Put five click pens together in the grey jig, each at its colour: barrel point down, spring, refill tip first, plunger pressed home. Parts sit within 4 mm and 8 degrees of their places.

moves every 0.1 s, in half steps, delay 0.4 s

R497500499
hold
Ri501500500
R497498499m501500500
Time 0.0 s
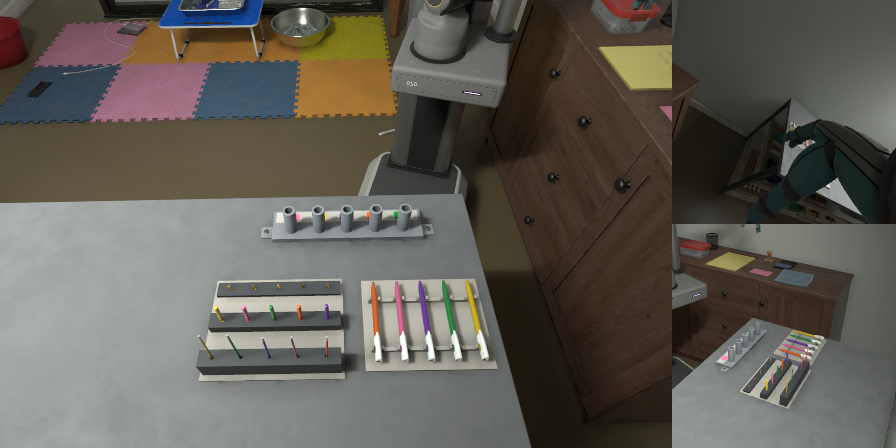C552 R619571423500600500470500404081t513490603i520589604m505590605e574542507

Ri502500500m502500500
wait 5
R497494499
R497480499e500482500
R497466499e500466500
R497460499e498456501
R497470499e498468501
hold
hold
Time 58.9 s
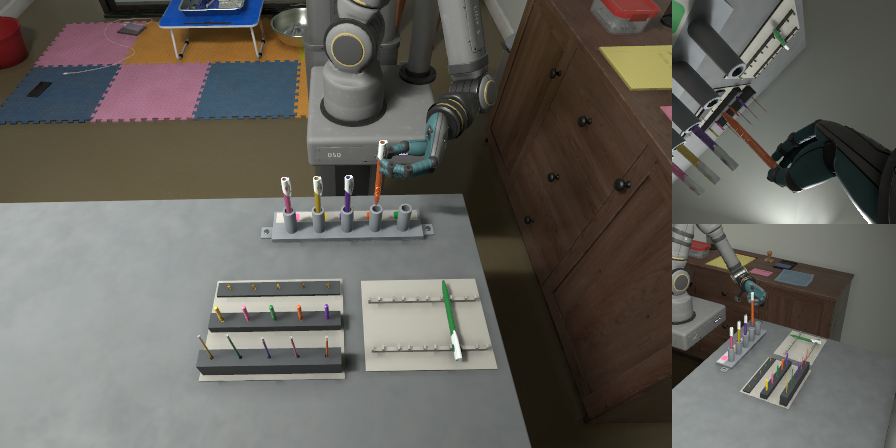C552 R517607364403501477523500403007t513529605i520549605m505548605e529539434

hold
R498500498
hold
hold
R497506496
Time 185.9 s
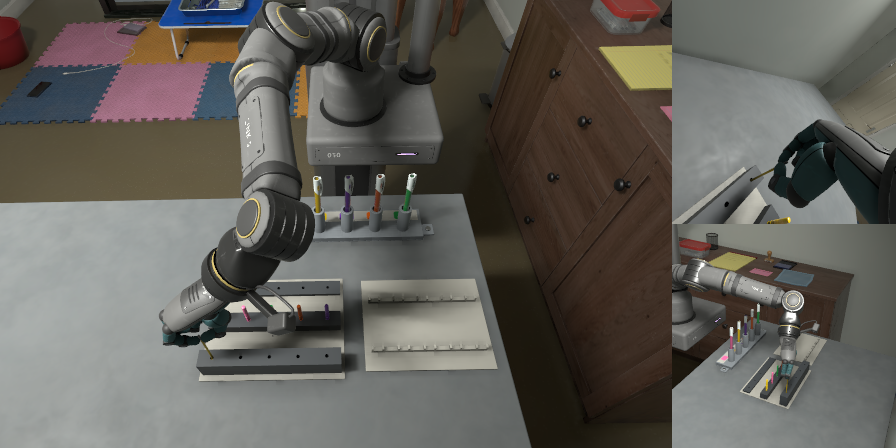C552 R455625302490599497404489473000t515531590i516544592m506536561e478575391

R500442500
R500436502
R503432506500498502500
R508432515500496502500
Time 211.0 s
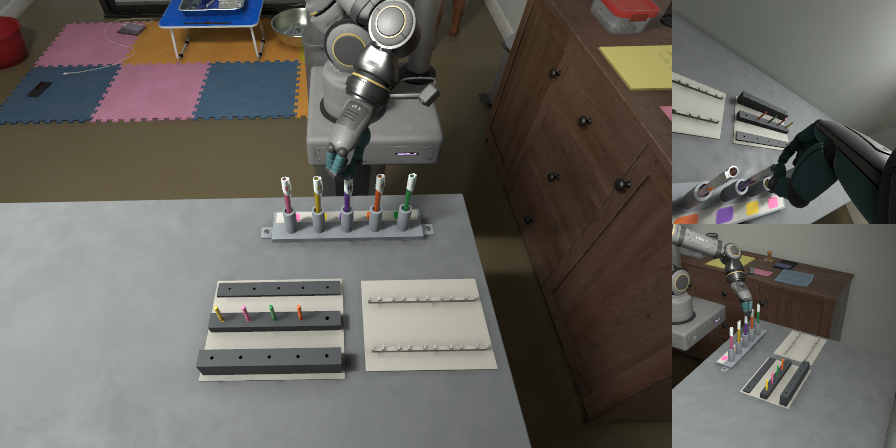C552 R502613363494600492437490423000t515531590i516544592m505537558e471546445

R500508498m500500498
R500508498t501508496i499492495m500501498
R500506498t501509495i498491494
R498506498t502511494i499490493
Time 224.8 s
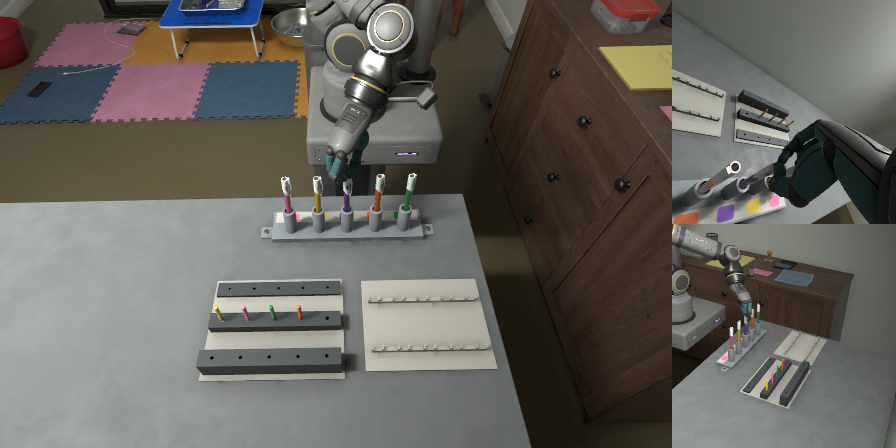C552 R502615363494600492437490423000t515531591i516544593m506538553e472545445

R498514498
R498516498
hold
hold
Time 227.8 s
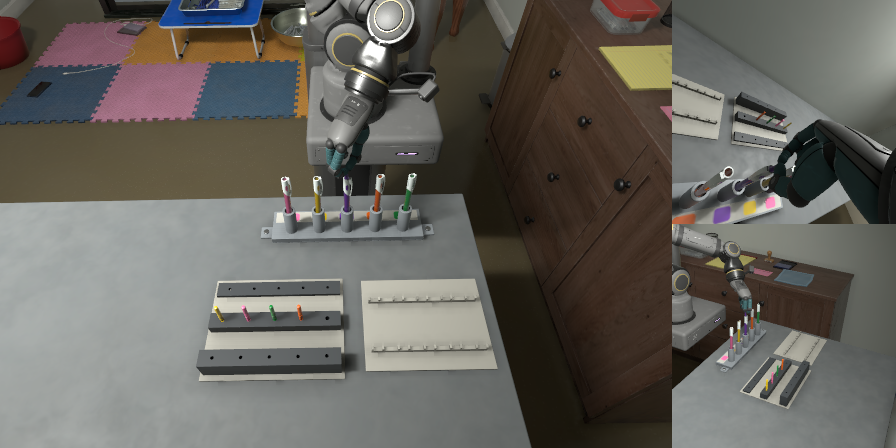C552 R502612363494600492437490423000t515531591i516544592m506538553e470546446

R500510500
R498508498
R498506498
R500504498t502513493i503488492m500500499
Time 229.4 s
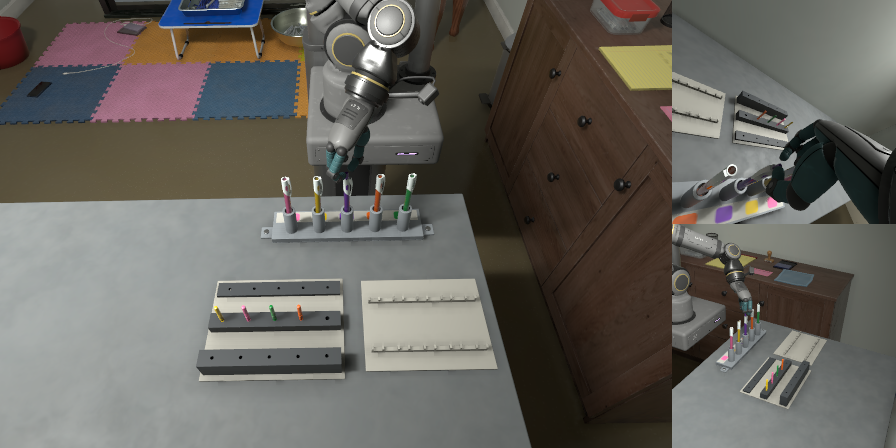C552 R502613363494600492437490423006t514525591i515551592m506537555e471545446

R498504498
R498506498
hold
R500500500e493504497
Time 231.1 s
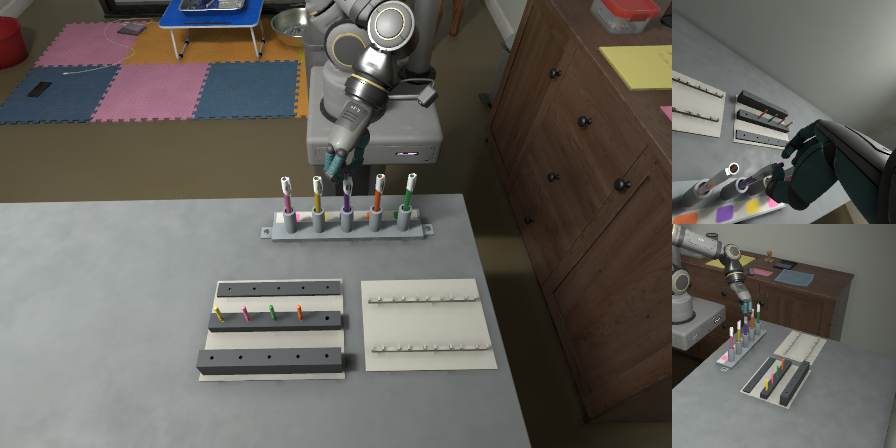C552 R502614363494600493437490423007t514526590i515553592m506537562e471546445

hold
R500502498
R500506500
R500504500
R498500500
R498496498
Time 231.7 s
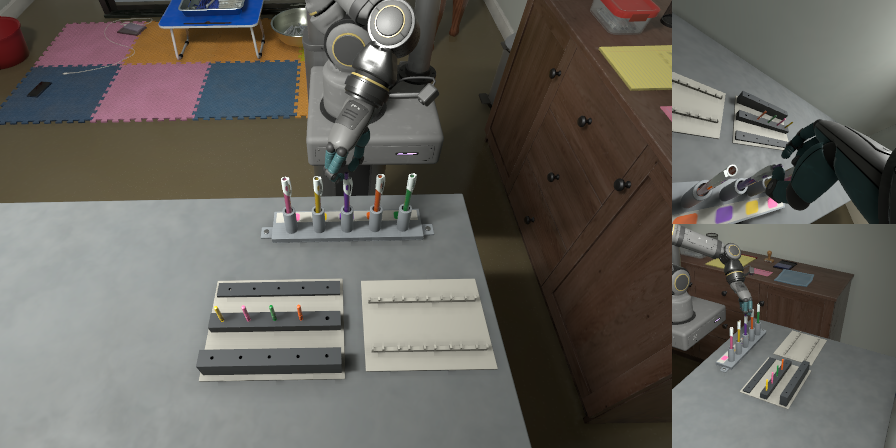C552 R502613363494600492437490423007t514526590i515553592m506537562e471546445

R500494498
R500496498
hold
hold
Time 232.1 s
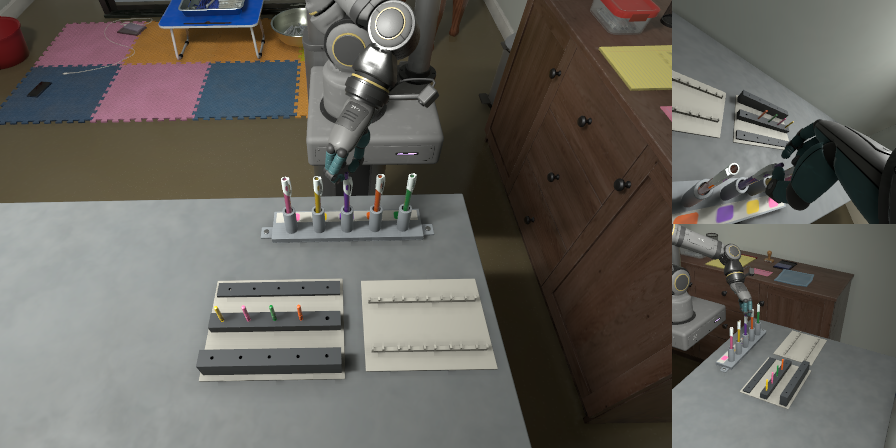C552 R502614363494600492437490423007t514526590i515553592m506537562e471546445

Rt500502500i500497500
Rt500504500i500495500
hold
Rt500503500i500495500
Rt500502500i501495500
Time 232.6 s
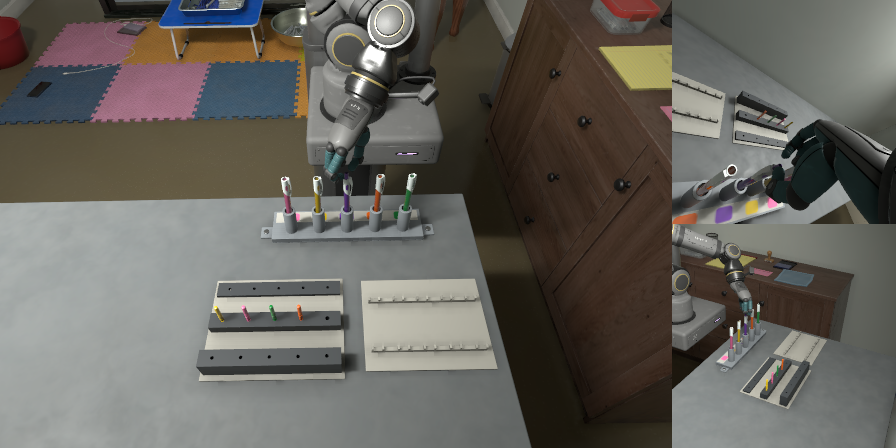C552 R502613363494600492436490423007t514526590i515553592m506537562e471546446

Rt500502500i501495500
Rt500503500i501495499
Rt500504500
Rt500500499i500499499
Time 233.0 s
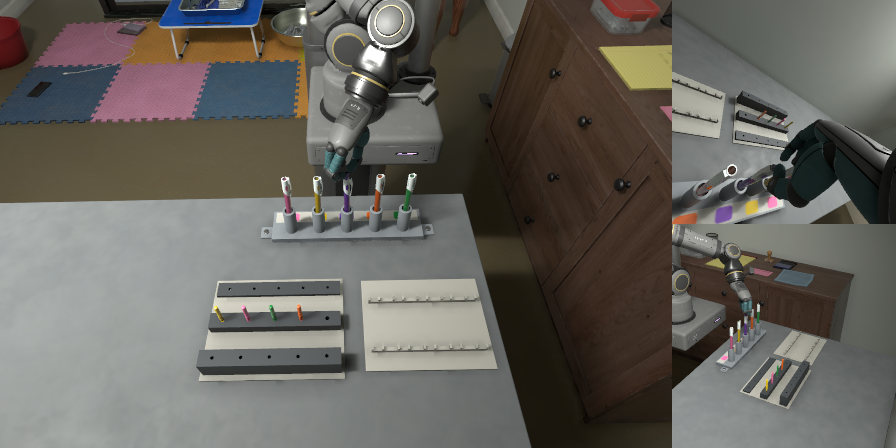C552 R502613363494600492437490423001t515529590i515549592m506537562e471546446

Rt500502498i500497498m500500499
Rm500500497
Rt501503498i501496498
Rt501503499m500500497
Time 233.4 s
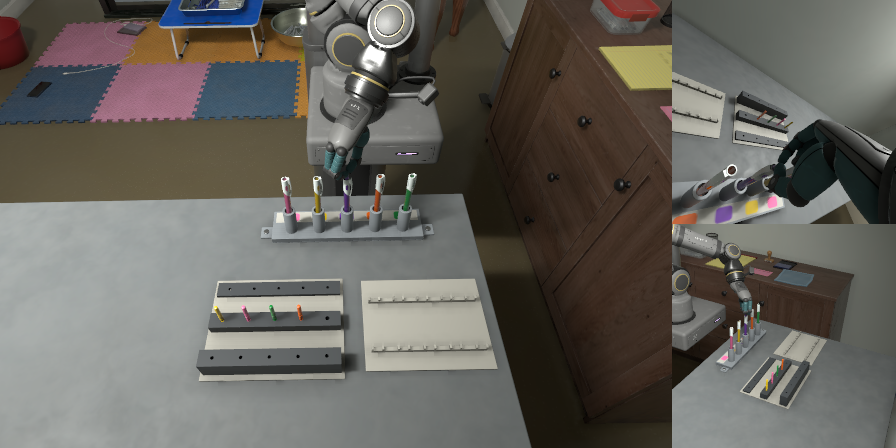C552 R502613363494600492437490423000t514531591i516545592m506537562e471546446

Rm500500497
hold
Rt500504498m500500498
R500502498t501509496i501492496
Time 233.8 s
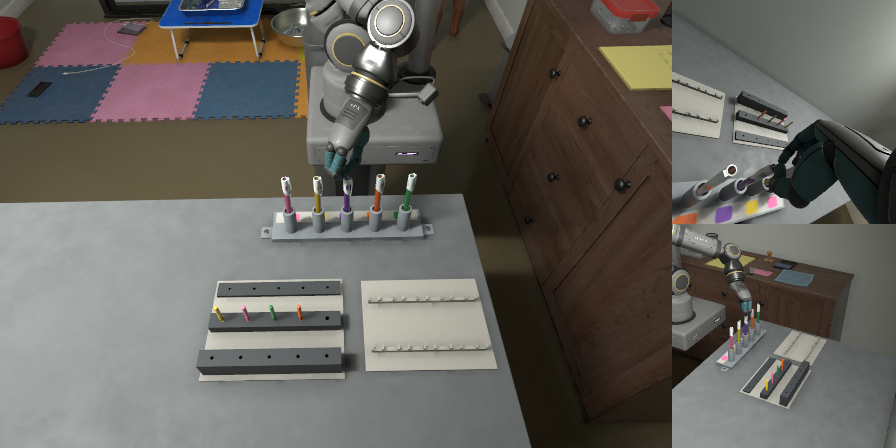C552 R502613363494600492437490423000t514530590i516544592m506537560e471546446

R500506498t502514493i502488492m500500499
R500508498t503516491i503486490m500500498
R500510500i503485489m500500498
R500508500m500500498
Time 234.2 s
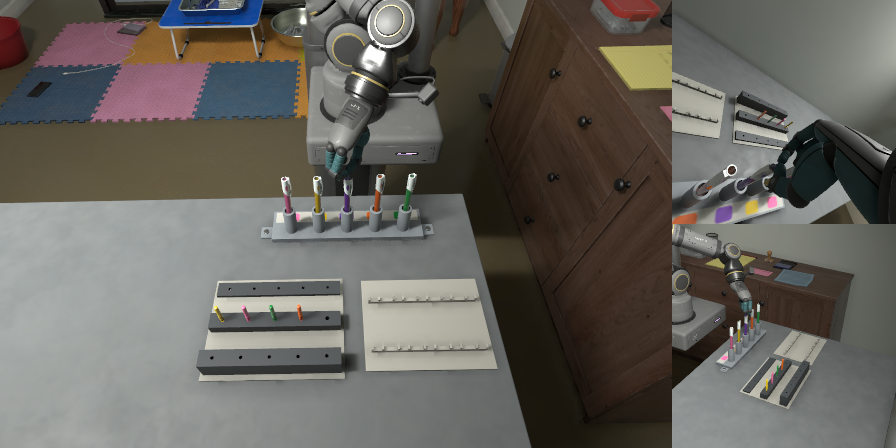C552 R502613363494600492437490423000t515530590i516544592m506537557e471546446

R498508498m500501498
R498508498t502516490
hold
R500506500
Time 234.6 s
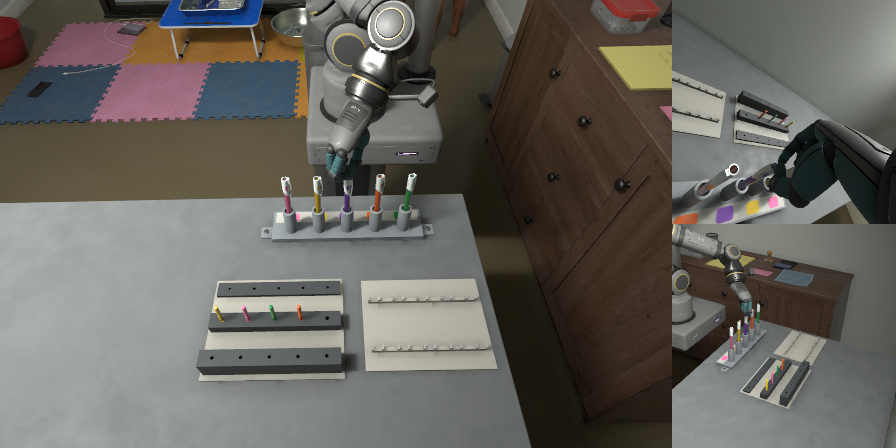C552 R502614363494600492437490423000t514531591i516544592m506537555e471545445

R500506498
R500508498
hold
hold
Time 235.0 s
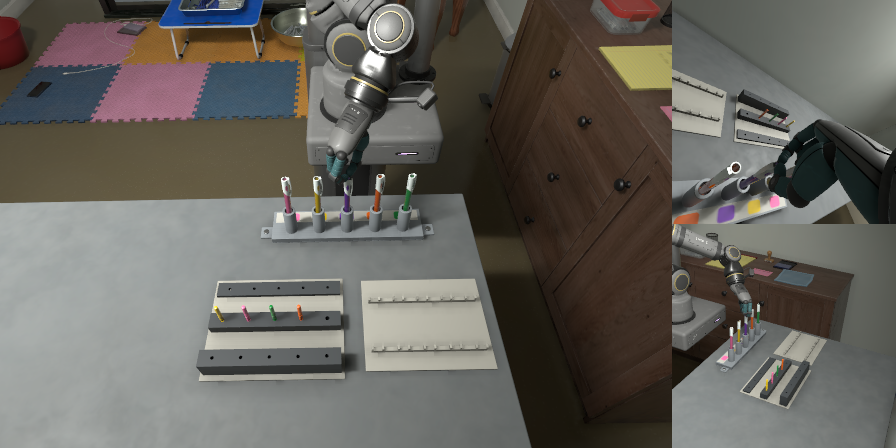C552 R502615363494600492436490423000t514531591i516544592m506538553e472545445

R498504500
R498500500
R500498498
R500498498
hold
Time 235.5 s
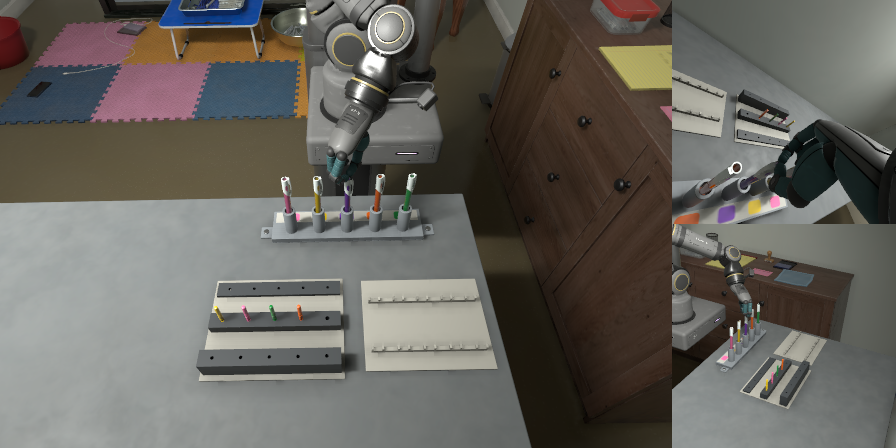C552 R502615363494600492436490423000t514531590i516544592m506538553e472545445

hold
hold
R500498498
R500496498
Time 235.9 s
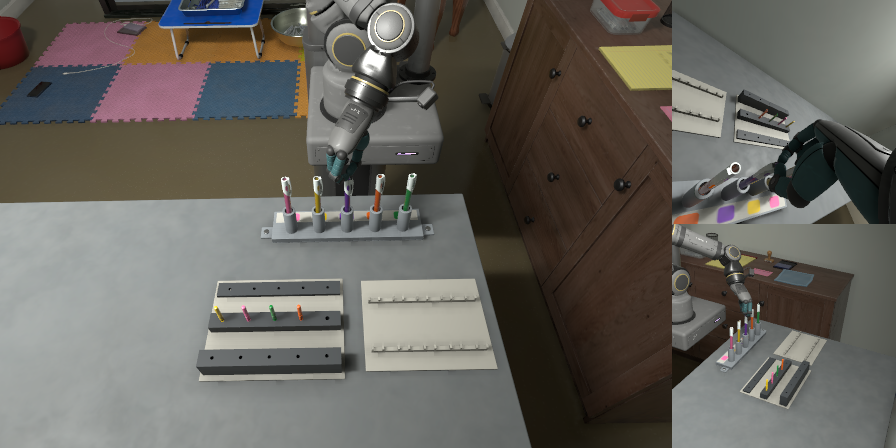C552 R502615363494600492437490423000t514531590i516544592m506538553e472545445

R500494500e490506499
R498494500
R498492498
R500490498
R500490498
R500490498
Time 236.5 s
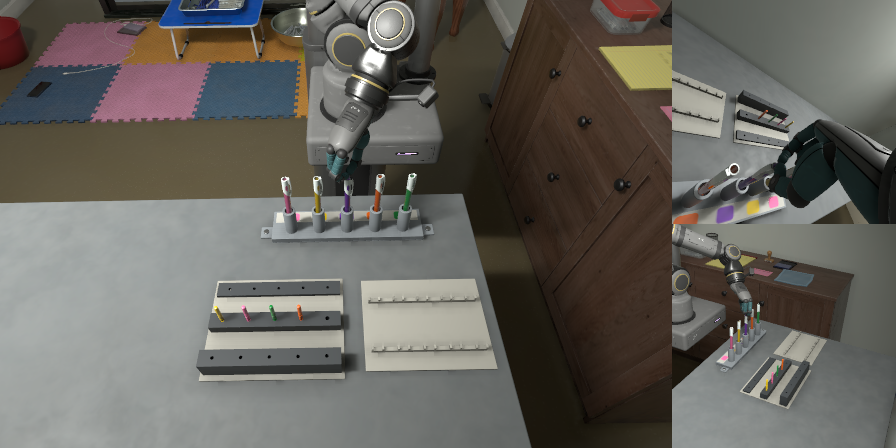C552 R502614363494600492437490423000t514531591i516544592m506538553e471545445

hold
hold
hold
R500506500
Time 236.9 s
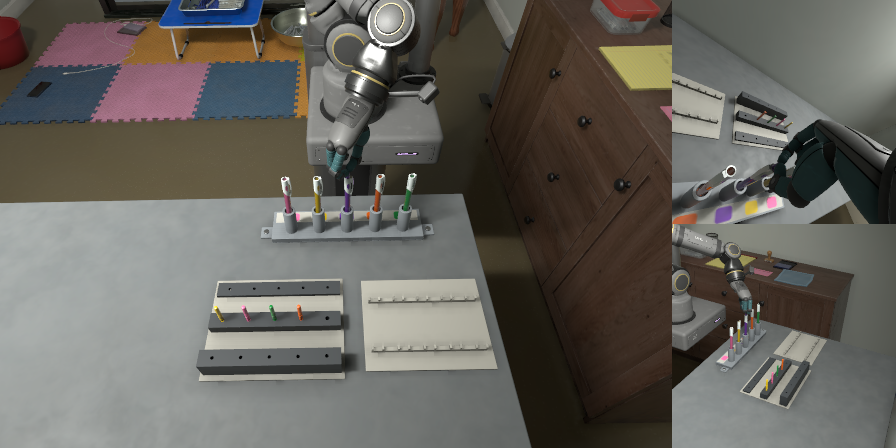C552 R502612363494600492436490423000t514531591i516544592m506538553e470546445

R500512500
R500512500
R498508498t502512493i502488492
Rt501504498i501496498
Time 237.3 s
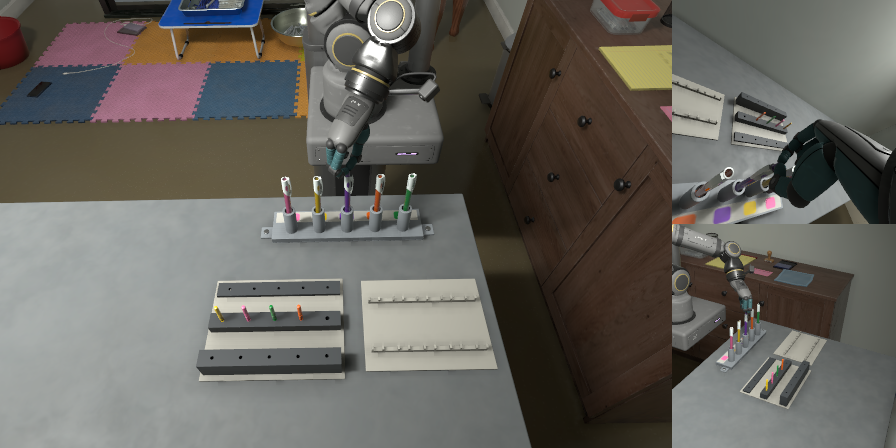C552 R502612363494600492436490423000t514531591i516544592m506538553e470546446

Rt500499500i500501500
Rt500498500
Rt500497500i500503500
Rt500497500i500503500
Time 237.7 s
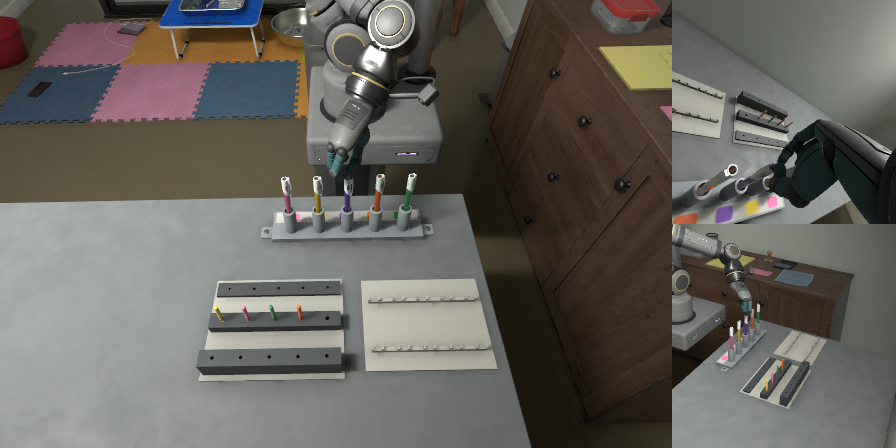C552 R502613363494600492437490423000t514531591i516544592m506538553e471546445

Rt500494500i499508500m500500501
Rt500496500m500499504
Rt500498500m500500505
Rm500500505
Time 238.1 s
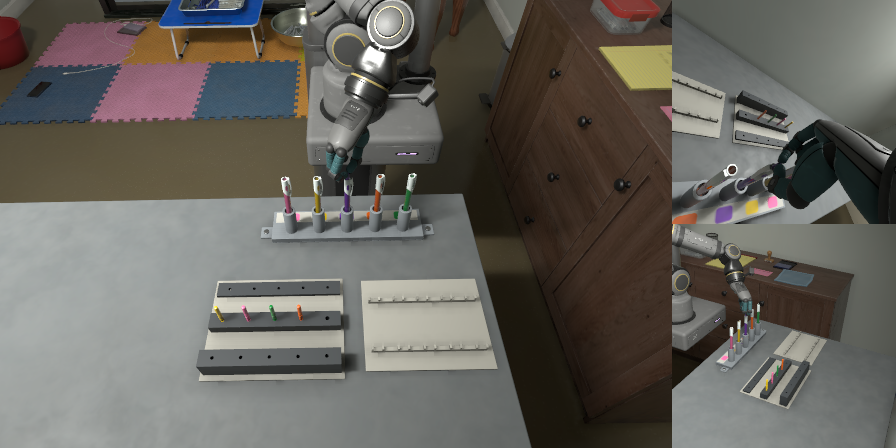C552 R502614363494600492437490423000t515529591i516545592m506538553e471546445

Rt500501500m500500505
hold
R500498500m500499503
R500496500
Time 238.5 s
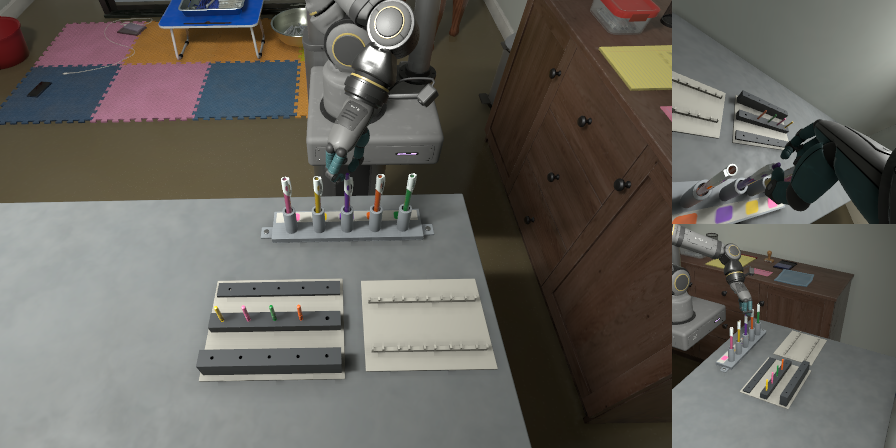C552 R502614363494600492437490423007t515525591i515552592m506537557e471546445

R500494498i499500499
hold
hold
hold
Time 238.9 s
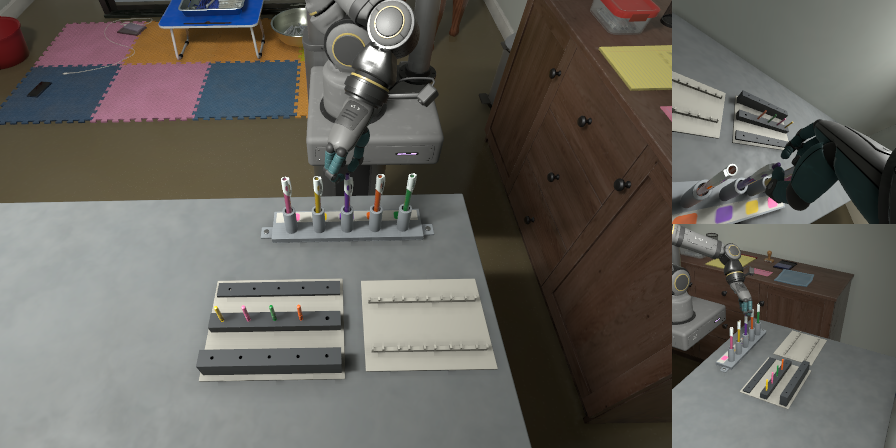C552 R502613363494600492437490423007t514526591i515553592m506537561e471546445

R497484494
R493472483500502500500
R481474454500508500500e519488479
R471490425500514500500e544474457
R462510405500518500500e564468440
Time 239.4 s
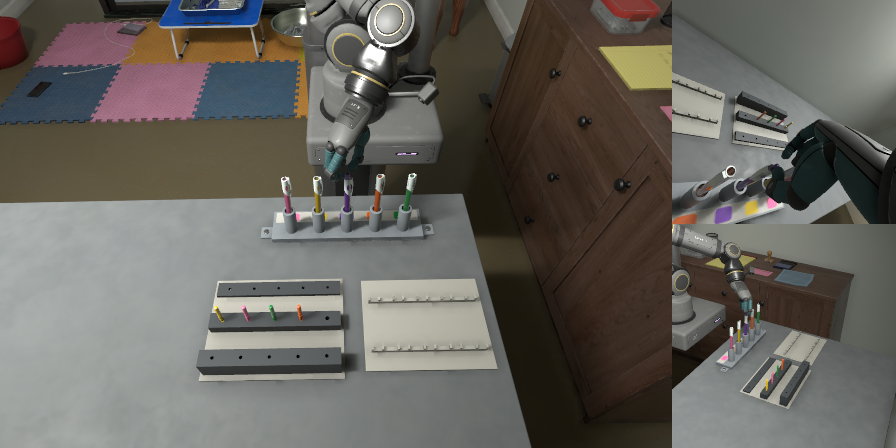C552 R502613363494600492436490423006t514526591i515553591m506536562e471546446

R458524397500516500500e570472429
R456534397498510500500e551490420
R457540399496506501500e513514413
R459548403496504501500
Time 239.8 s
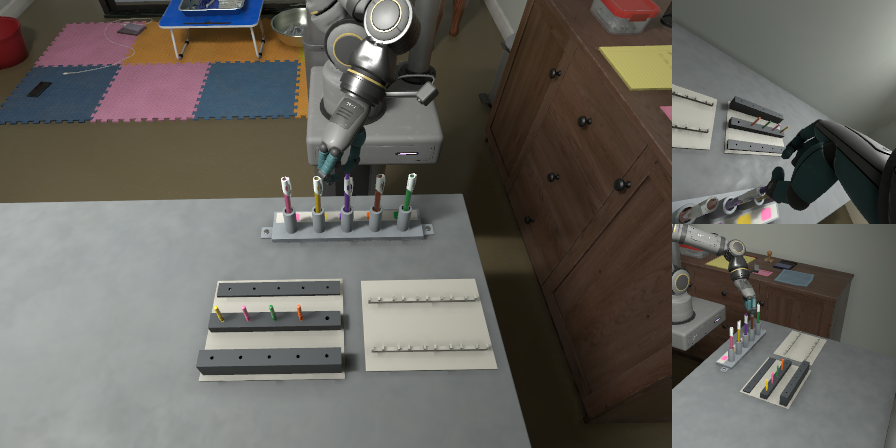C552 R499609356494600493433491426006t514526591i515553591m506536562e474544442

R460554405498504500500
R465560414
R471562429500502500500
R480562450
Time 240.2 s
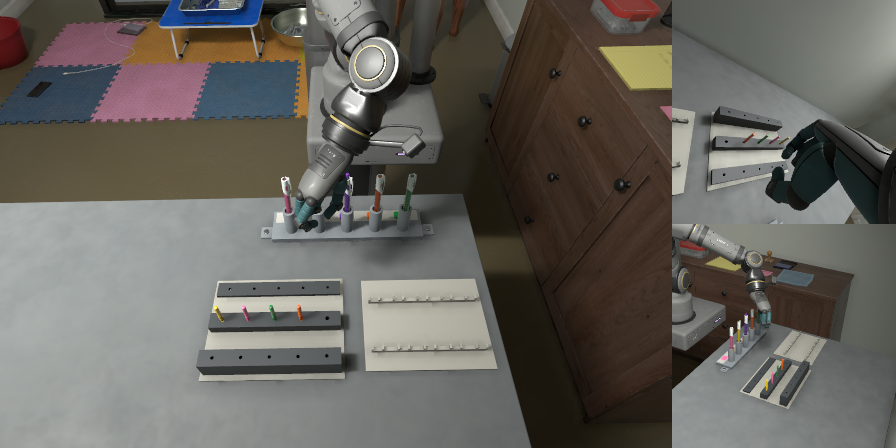C552 R492614338493600494428491431006t514526591i515553591m506536562e483542428

R487556470
R494538485
R497518494
hold
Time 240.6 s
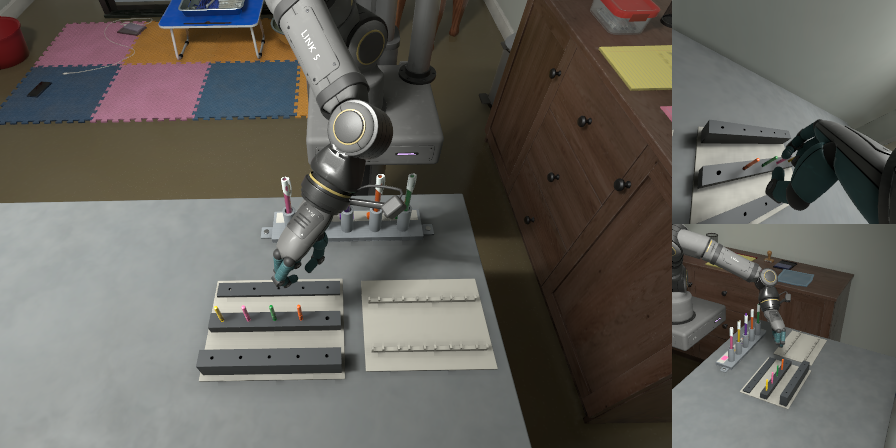C552 R486624323493600494426491433006t514526591i515553591m506536562e477551413

hold
hold
hold
R499512496
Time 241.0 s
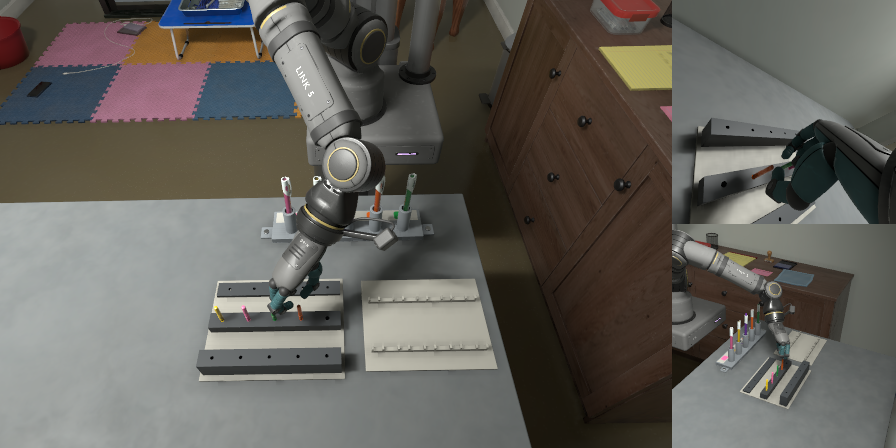C552 R484632319493600494426491433006t514526591i515553591m506536562e476556407

R499524496500502502500
R499530496
R498526498
R498516498
R498510500
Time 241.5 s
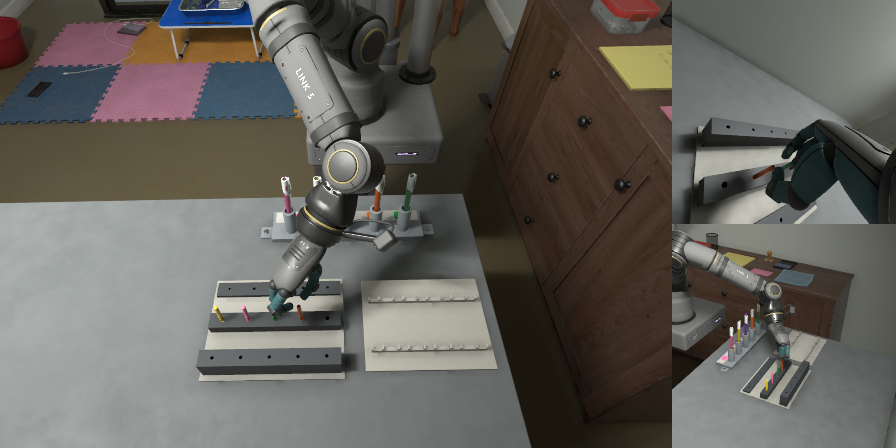C552 R484633318493600493426490433006t514526591i515553591m506536562e476556407

R500504500
hold
hold
hold
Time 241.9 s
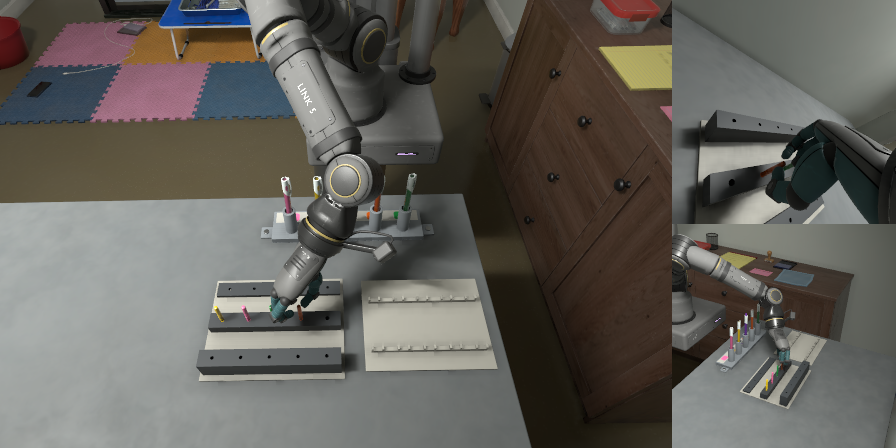C552 R484637318492599494426490434006t514526591i515553591m506536562e475559405

hold
Rt500504500i500495500
hold
Rt500504500
Rt500503500i500495500
Ri500495500
Rt500503500i501495500
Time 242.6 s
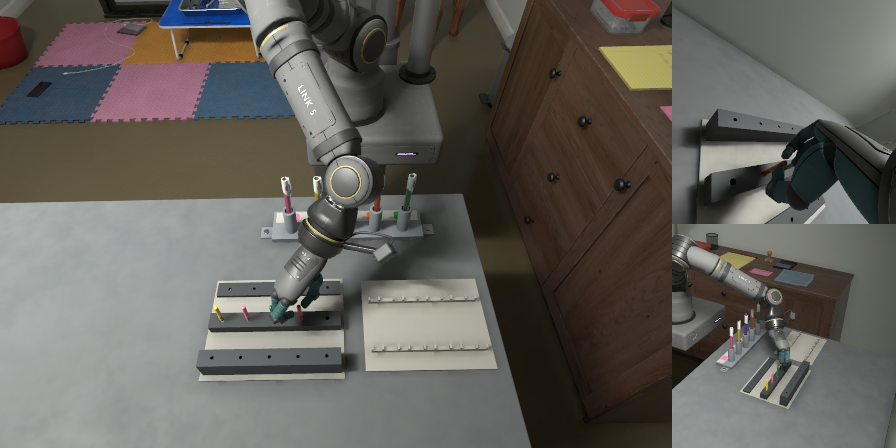C552 R484638318492599494426490434006t515526591i515552591m506536562e475559405

Rt500500499i500499499
Rm500500499
Rm500500498
Rt500503499i500497499
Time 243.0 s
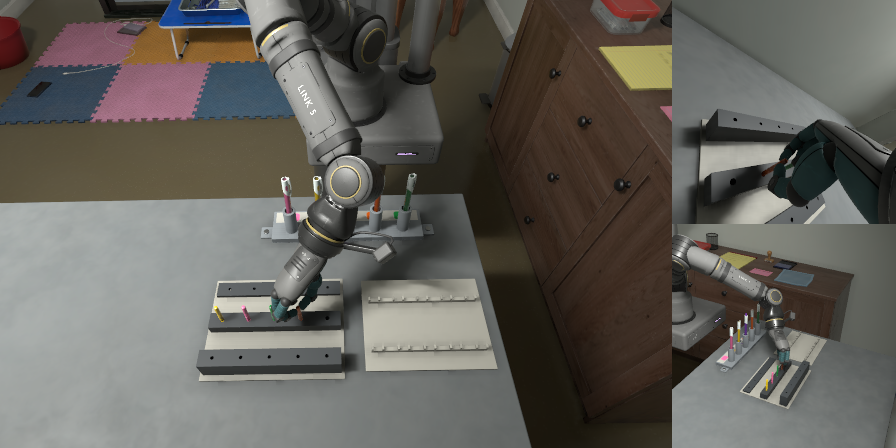C552 R484638318492599494426490434000t515530591i515546592m506536562e475559405

Rm500500498
Rm500500498
hold
Rt501502499
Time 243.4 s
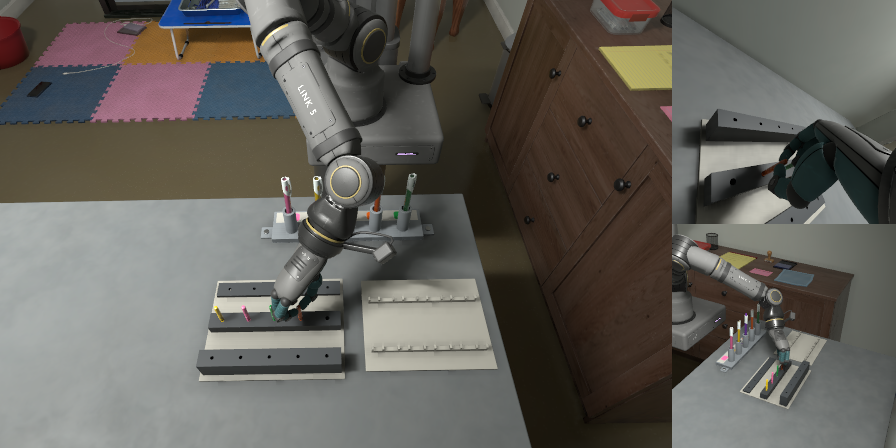C552 R484638318492599494426490434000t514530590i516546591m506536561e475559405

R500490500
R500474500
R500456500
R500444500
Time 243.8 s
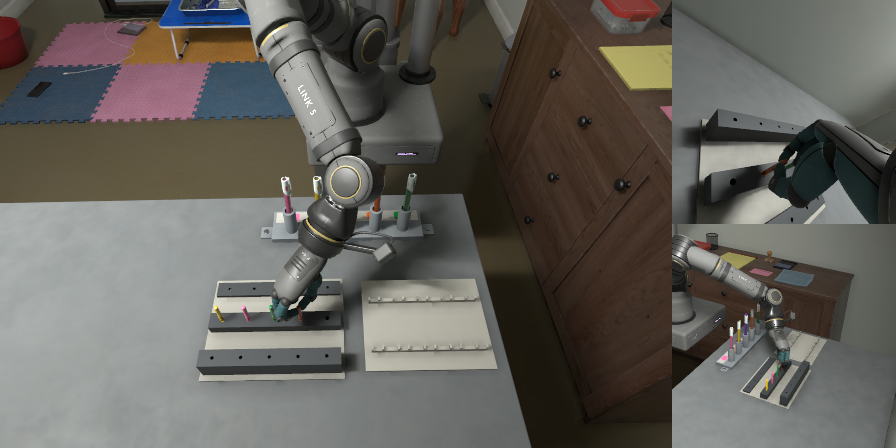C552 R484638318492599494426490434000t514530590i516545592m506537559e475559405

R503438508
R513436518500498500500
R526436539500496500500
R541434561
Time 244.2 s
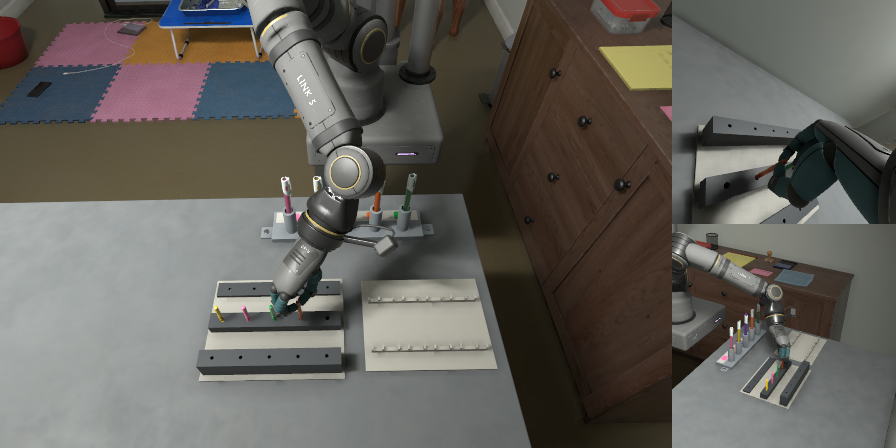C552 R484633318492599493426490434000t515530590i516545592m506536558e476557406

R552436577500496498500
R557436585500496500500
R557436585502494500500
R557438585
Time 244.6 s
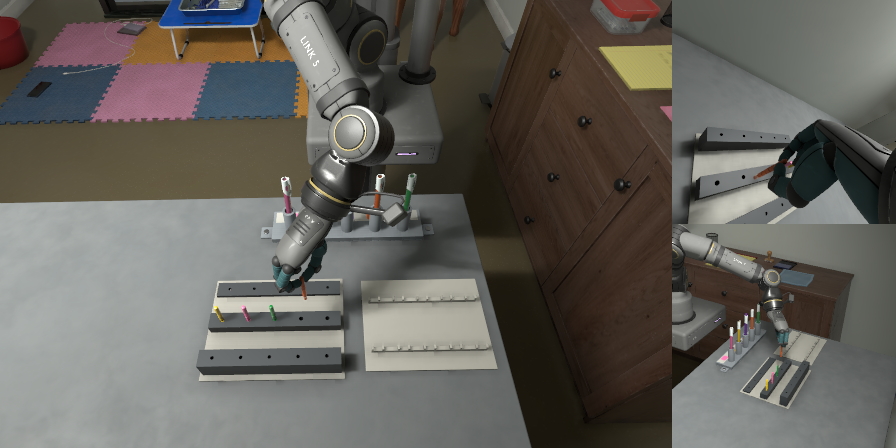C552 R487621322492599493427490433000t515530590i516545592m506536558e477552412

R557440587502496500500e501484573
R559440586502494500500e466504558
R557446587502492500500e446516544
R557460587502488500500e446522534
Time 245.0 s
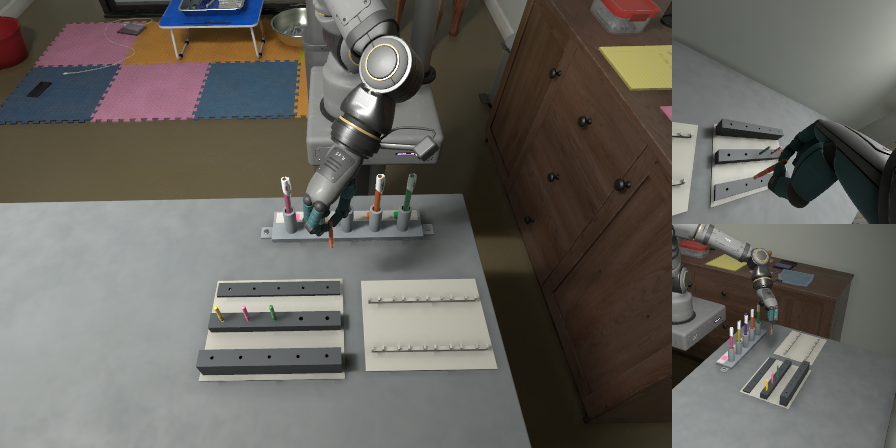C552 R497609337493599492429489431000t515530590i516545592m506536558e485541427

R552482577502486500500e455520525
R539504559500488500500e470514515
R523514535
R511514517
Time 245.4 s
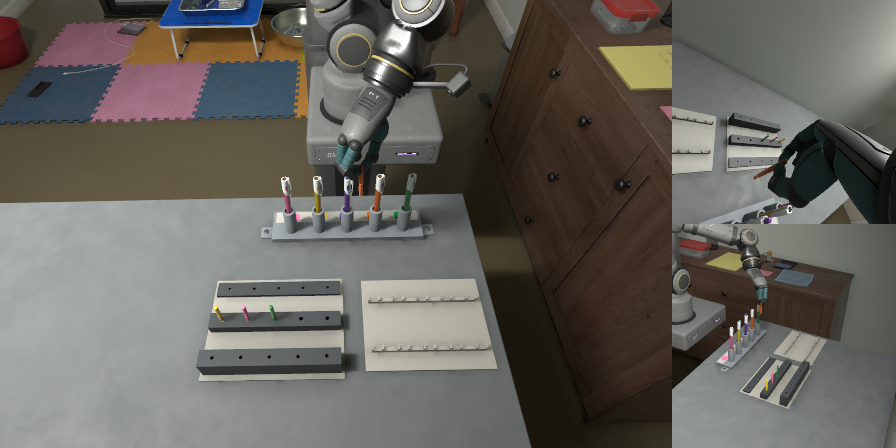C552 R508599353493599492432490428000t515530590i516545592m506536558e482540438

hold
R500502500
R500500498
hold
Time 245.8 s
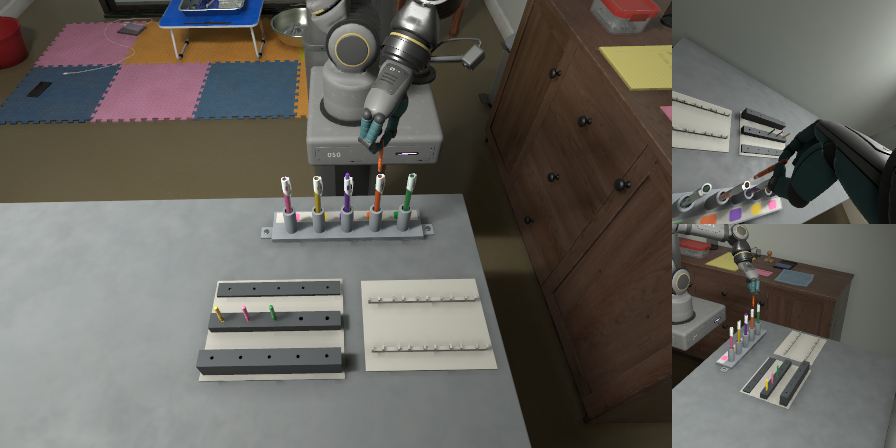C552 R514600363493599492437489423000t515530590i516545592m506536558e476543442

hold
R502506502
R503514504498500502500
R503516504
R500514500498500502500
R498512498
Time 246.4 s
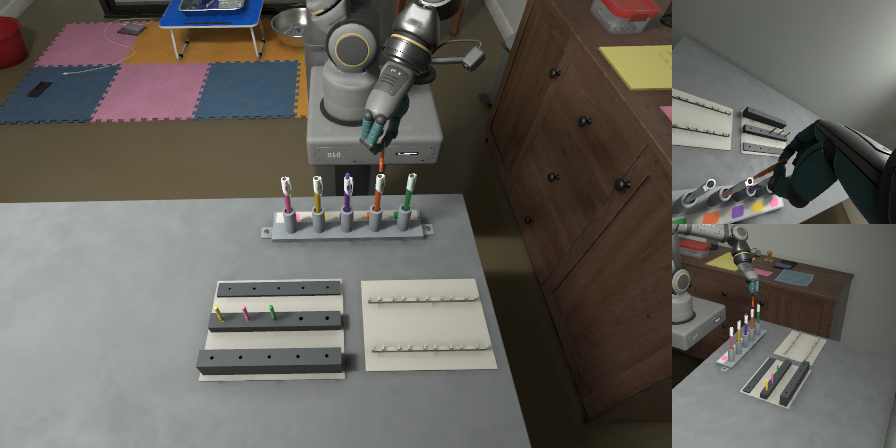C552 R515600363493599492437490423000t515530590i516545592m506536558e476543442

R493510497
R495510497
R498510498
R500514498
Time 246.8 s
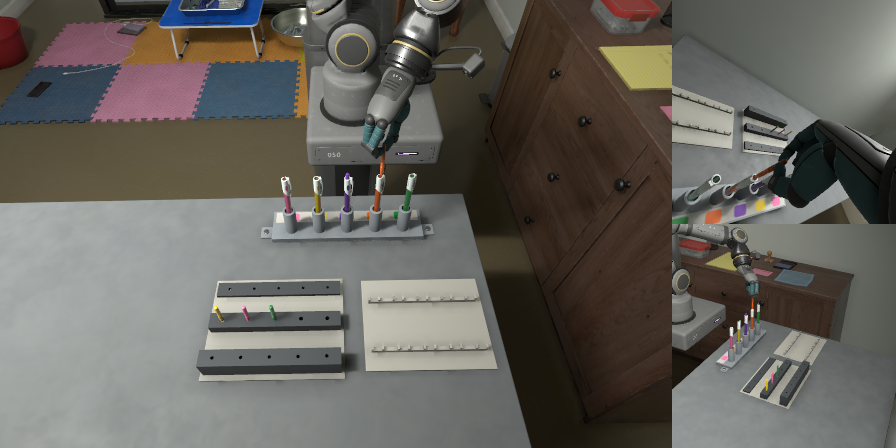C552 R515603364492599491437488424000t515530590i516545592m506536558e477542442

R500514500
R500510500
hold
hold
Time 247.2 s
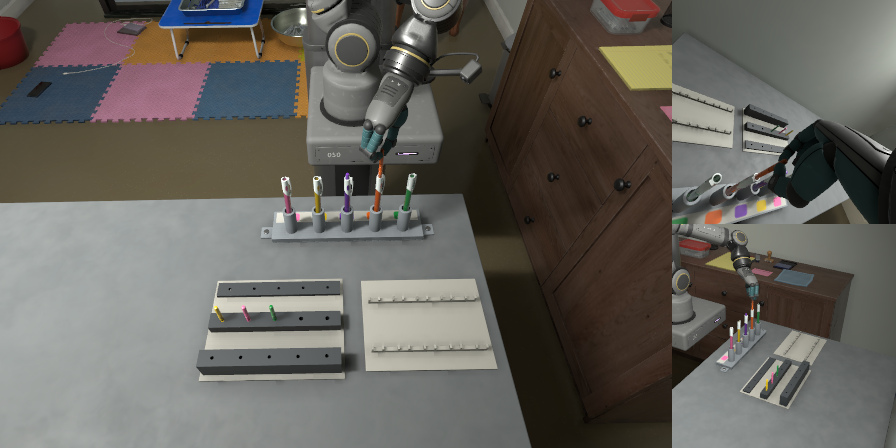C552 R515605364492599491437488424000t515530590i516545592m506536558e477542442

R498500498
hold
R498504498
R500518498e501500494
R500532498
R500538500
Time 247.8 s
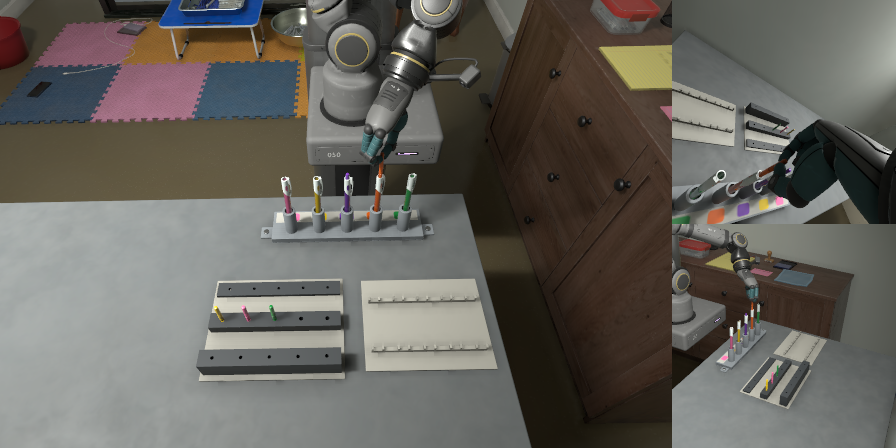C552 R515607364492599491437488424000t515530590i516545592m506536558e478541442

R500536500
R500526500
R500516500
R500510498
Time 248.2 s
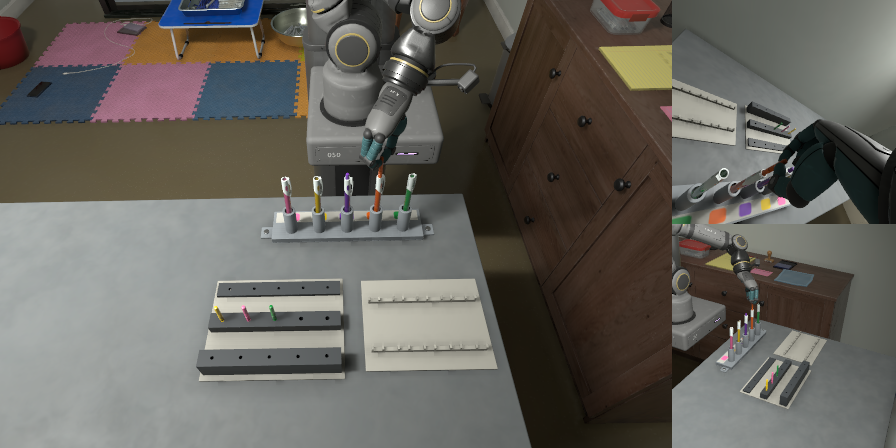C552 R515609364492599491437488424000t515530590i516545592m506536558e479541441

R500506498
R498504498
hold
hold
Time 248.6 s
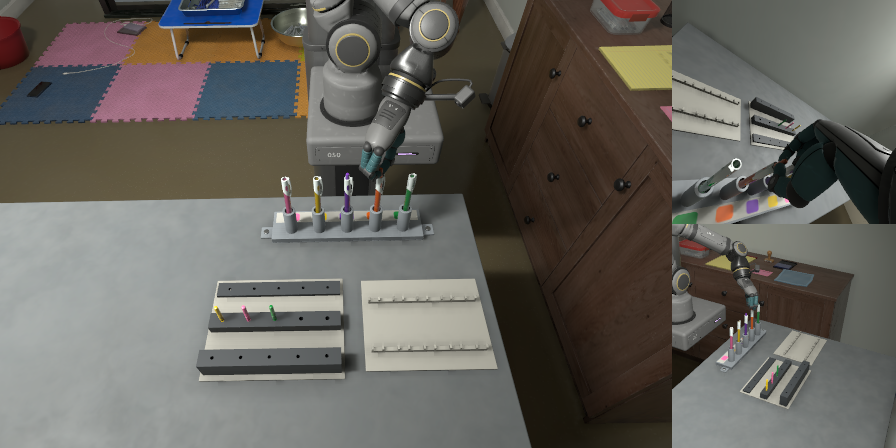C552 R515615364492599491437488424000t515530590i516545592m506536558e481540440

hold
hold
hold
Rt500501500
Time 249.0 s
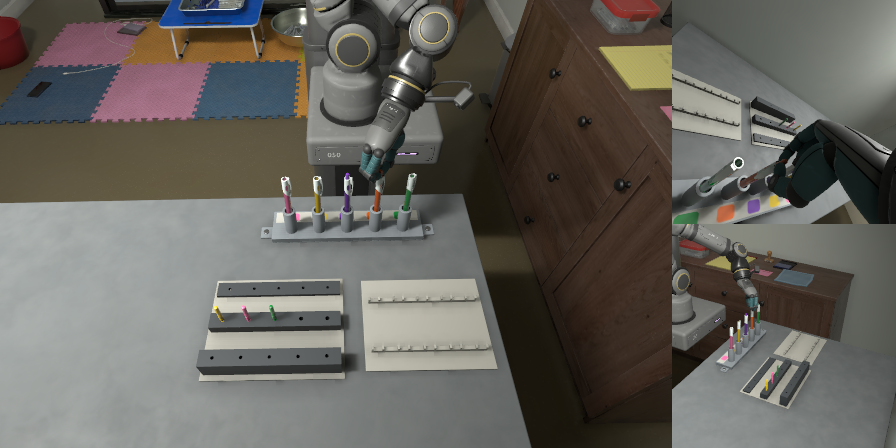C552 R515615364492599491437488424000t515530590i516545592m506536558e482540440

Rt500501500i500499500
Rt500499500i500501500
Rt500498500i500502500
Rt500497500i500503500
Rt500496500i500503500
Rt500494501i499506500m500500501
